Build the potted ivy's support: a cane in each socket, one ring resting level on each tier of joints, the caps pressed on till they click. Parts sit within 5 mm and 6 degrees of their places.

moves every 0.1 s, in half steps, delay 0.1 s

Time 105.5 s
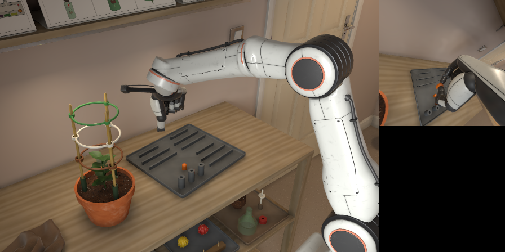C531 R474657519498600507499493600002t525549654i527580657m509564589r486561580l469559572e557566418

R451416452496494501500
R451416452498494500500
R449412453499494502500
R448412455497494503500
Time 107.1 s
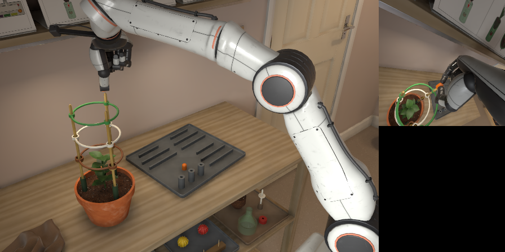C531 R439613496495600503488496599002t525549654i527580657m509564589r486561580l469559572e542573416

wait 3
R504496501
hold
R504498501
hold
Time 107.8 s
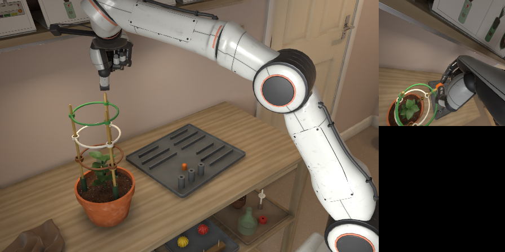C531 R439613497495600503488496599002t525549654i527580657m509564589r486561580l469559572e542573416

hold
R503500497501500498500t502513494i502487493
R505502497503500495500t502515493i502485492
R505504497501500496500t502517492i502483491
R506506499
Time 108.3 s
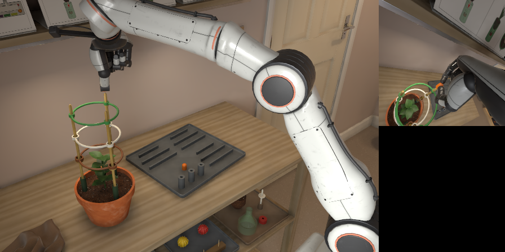C531 R439613496497600504487495599002t525549654i526580657m509564589r486561580l469559572e541573416

R504510499
R504514499
R504514499
R504514501
